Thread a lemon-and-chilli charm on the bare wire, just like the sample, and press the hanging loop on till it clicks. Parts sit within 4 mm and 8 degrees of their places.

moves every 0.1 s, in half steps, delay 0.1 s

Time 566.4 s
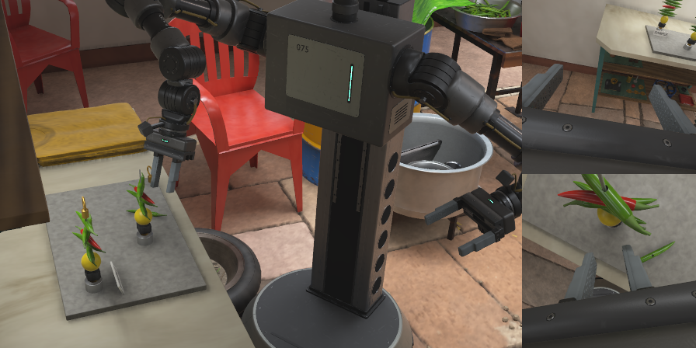C532 R446729605482593467412499547034e426631666 L593713542411530464464505593110e680721615

R492520516496460500500
R491518513493460501500
R489516512493460501500
R489518512493460501500e458548557
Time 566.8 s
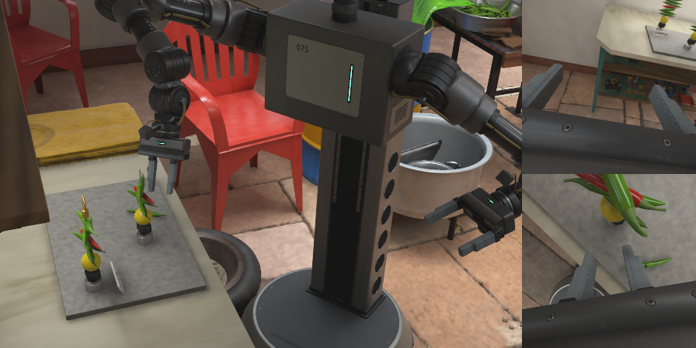C532 R444733608491591459402500520034e417637676 L593713542411530464464505593110e680721615

R487518513494460499500e458554562
R487518513494460499500
R485516512494460499500
R483514512492460498500
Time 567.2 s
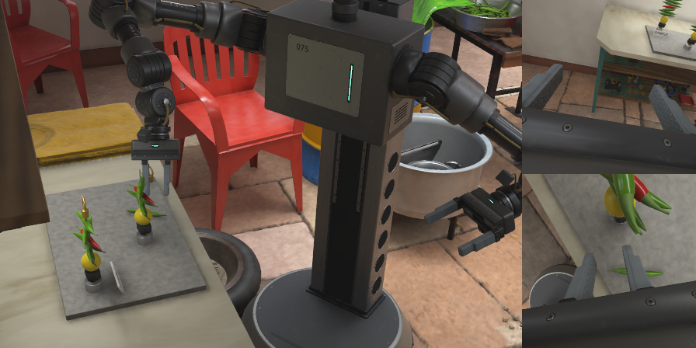C532 R441737611504589455400500492034e409646687 L593713542411530464464505593110e680721615

R483514512492460498500
R481514511492460498500
R481514511492460498500
R480512508493460496500
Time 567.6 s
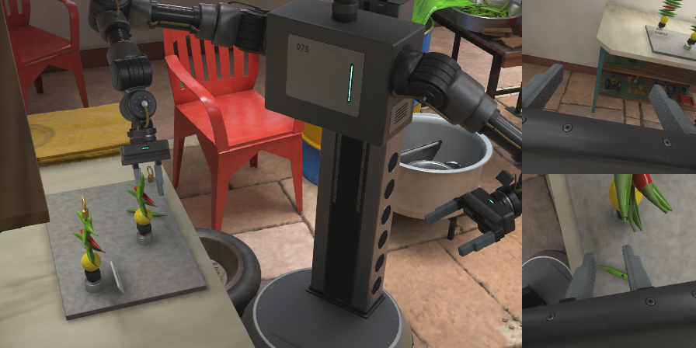C532 R438740613518587454407500464034e405653697 L593713542411530464464505593110e680721615

R480512508493460496500
R480512508491460496500
R479510510492460494500e495524515
R479510510492462494500
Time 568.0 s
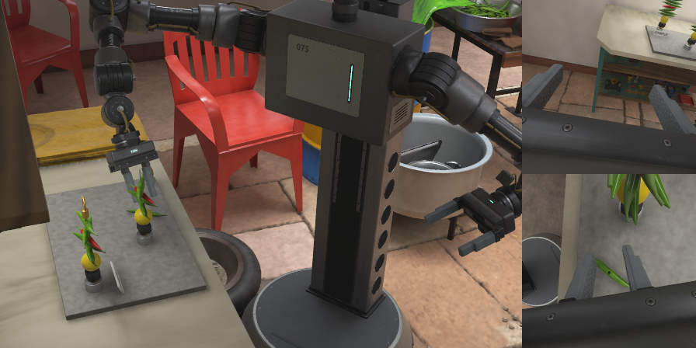C532 R434742615531584456419500442034e404657702 L593713542411530464464505593110e680721615

R481510511493462492500
R484510510493462492500
R488510510494462490500
R490508511494464490500
